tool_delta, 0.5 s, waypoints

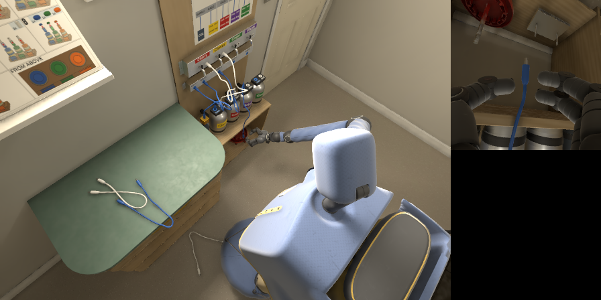R 260 1505 946, -68 62 38, -42 9 -90, 30, tips 0 -27 158, 15 26 160, -15 25 160. Base. Camera 1950, 4 88 48, 100 -5 0

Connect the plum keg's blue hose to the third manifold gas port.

R491499553501500500499t500501501i500499500m500499500 B500500500
